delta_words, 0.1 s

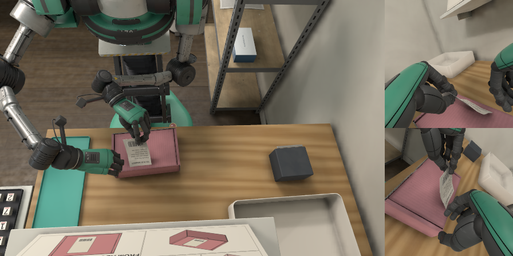R -235 789 241, 0 100 5, 99 -1 13, 31, tips 15 24 124, 21 70 125, 4 70 125, -13 70 122, -28 73 109. L -139 756 312, 23 79 -56, -78 50 38, 0, tips 14 -44 123, 22 -50 125, 4 -57 125, -12 -48 121, -27 -51 110. Base. Camera 1696, 5 90 43, 100 -5 0

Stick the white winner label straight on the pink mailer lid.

R right 0 open 1t500500500i500500500m500500501r500500500l500500500 L left 4 down 9 away 9 ccw 3 tipleft 1t508490496i498509496m500503499r500499501l500500500 B500500500
